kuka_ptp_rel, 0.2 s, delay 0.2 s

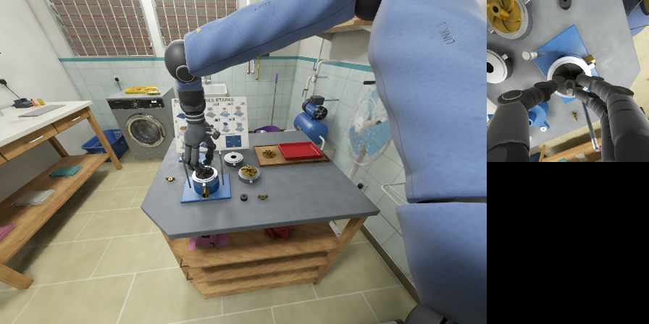R joints 129 16 -115 110 -65 30 40, 672 31 129, 0 0 -100, -78 62 0, 31, tips 0 -29 176, 15 25 178, -15 25 178. Torso joints 496. Base. Head -12 36. Camera 142 -20 507, 79 -16 -58, -20 -98 0

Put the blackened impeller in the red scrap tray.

PTP_REL {A1 -0.07, A2 -0.05, A3 -0.13, A4 0.04, A5 0.16, A6 -0.12, A7 0.07}
GRIP(29.4)
SET_thumb({thumb_x 0.0, thumb_y -8.9, thumb_z 3.0})
SET_index({index_x 0.0, index_y 8.3, index_z 2.4})
SET_middle({middle_x 0.0, middle_y 8.3, middle_z 2.4})
